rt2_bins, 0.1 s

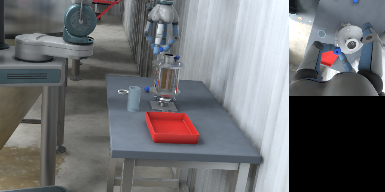R 505 -130 250, 0 0 -100, 86 -50 0, 21, tips 0 -19 157, 100 0 155, 0 21 157, -106 0 152. Camera -151 -1603 577, 36 88 -31, 93 -35 10

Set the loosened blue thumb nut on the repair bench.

0 119 140 131 128 128 117 245 128 128 128 127 128 128 128 128 128 125 128 126
